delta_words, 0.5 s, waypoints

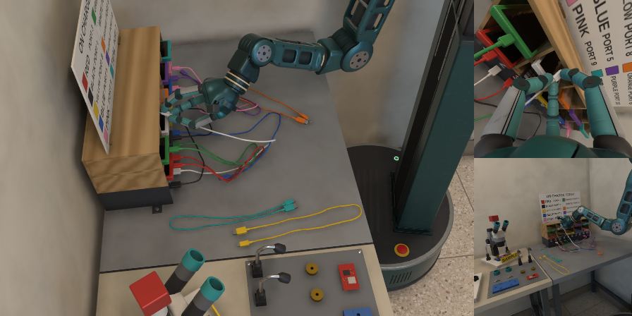R -204 882 839, -94 34 -8, -25 -47 85, 10, tips 0 -9 153, 20 11 155, -8 5 153. Base. Camera 1058, -5 78 62, 100 6 0

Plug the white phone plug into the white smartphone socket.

R right 6 up 17 close 9t500499500i494496497m510494494
